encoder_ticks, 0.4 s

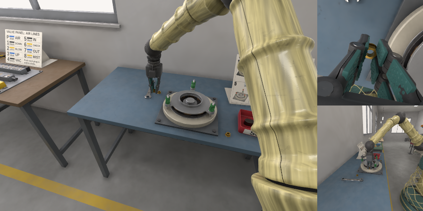R joints 132 11 15 82 -24 -54 -136, 871 -212 127, 0 -1 -100, -46 -89 1, 15. Torso joints 568. Base. Camera 133 -24 608, 75 -22 -62, -28 -96 0
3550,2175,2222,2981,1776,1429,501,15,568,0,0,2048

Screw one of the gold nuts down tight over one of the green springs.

3625,2288,2291,3085,1639,1386,122,0,568,0,0,2048
